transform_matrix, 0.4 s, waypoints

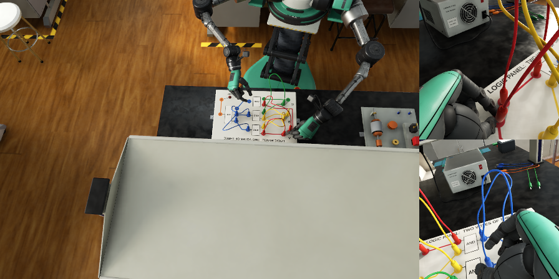R 645 -94 151, 20 72 -67, 96 -27 0, 12, tips 16 28 124, 15 66 125, 6 43 74, -10 40 66, -21 39 60. L 714 149 55, -6 -53 -85, -99 16 -4, 0, tips 12 -40 121, 21 -53 126, 6 -44 69, -10 -41 61, -22 -40 55. Base. Camera 1373 78 1396, -34 -20 -92, -33 94 -8
right matrix: 0.180 0.963 0.203 0.645 0.643 -0.271 0.716 -0.094 0.744 0.002 -0.668 0.151; gripper: 0.012; thumb: 0.016 0.028 0.124; index: 0.015 0.066 0.125; middle: 0.006 0.043 0.074; ring: -0.010 0.040 0.066; little: -0.021 0.039 0.060
left matrix: -0.159 -0.986 -0.057 0.714 -0.832 0.165 -0.530 0.149 0.531 -0.036 -0.846 0.055; gripper: 0.000; thumb: 0.012 -0.040 0.121; index: 0.021 -0.053 0.126; middle: 0.006 -0.044 0.069; ring: -0.010 -0.041 0.061; little: -0.022 -0.040 0.055
base: 0.000 0.000 0.000

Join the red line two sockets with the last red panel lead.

right matrix: 0.178 0.963 0.204 0.644 0.650 -0.270 0.710 -0.094 0.739 0.007 -0.674 0.151; thumb: 0.016 0.027 0.124; ring: -0.010 0.040 0.065; little: -0.021 0.039 0.059
left matrix: -0.163 -0.985 -0.061 0.713 -0.830 0.171 -0.531 0.147 0.533 -0.036 -0.845 0.056; gripper: 0.011; thumb: 0.013 -0.028 0.123; index: 0.017 -0.065 0.127; middle: 0.006 -0.044 0.074; ring: -0.010 -0.040 0.066; little: -0.022 -0.039 0.059
